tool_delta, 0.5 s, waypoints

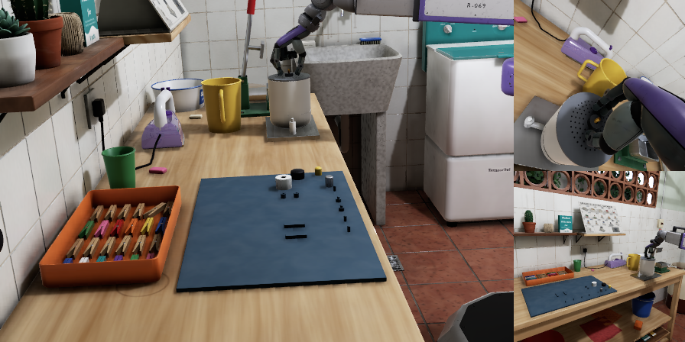R 75 333 1899, 0 100 -2, -98 1 20, 35, tips 14 22 122, 23 72 123, 6 72 123, -9 31 76, -18 32 68. Base. Camera 513, -2 32 95, 100 6 0

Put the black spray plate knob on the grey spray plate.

R511498486500500497508t501496499i500505500m500504500r500500500l500501502 B500500500
